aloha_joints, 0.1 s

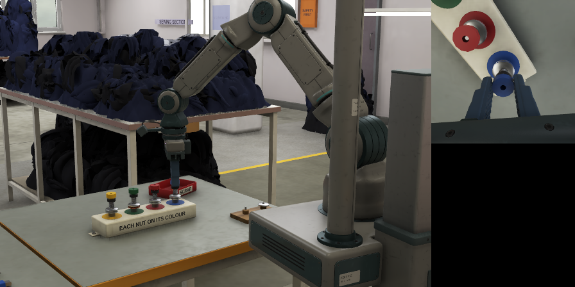R joints -12 39 22 100 -19 46 -27, 521 249 924, -1 -1 -100, 95 -33 -1, 25. Torso joints 545. Base. Camera -987 896 1373, 87 -45 -21, -46 -89 0
[-0.218, 0.677, 0.381, 1.742, -0.334, 0.798, -0.478, 0.22, 0.545, 0.000, 0.000, 0.000]

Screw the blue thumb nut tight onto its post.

[-0.313, 0.656, 0.251, 1.743, -0.225, 0.778, -0.055, 0.00, 0.545, 0.000, 0.000, 0.000]
